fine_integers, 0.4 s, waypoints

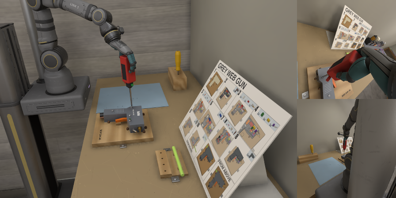R 395 -237 223, 2 4 -100, 61 -79 -1, 36, tips 15 17 105, 18 66 105, 4 66 106. Base. Camera 399 -1211 535, 7 90 -42, 99 -10 -6
39494,-23667,22333,-29485,-10038,-488,3572,1468,1741,10462,1827,6589,10526,406,6557,10555,0,0,0

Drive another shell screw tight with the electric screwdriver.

39526,-23655,22074,-29487,-10035,-491,2063,1666,5137,9108,1761,4872,10192,413,4858,10046,7,13,0
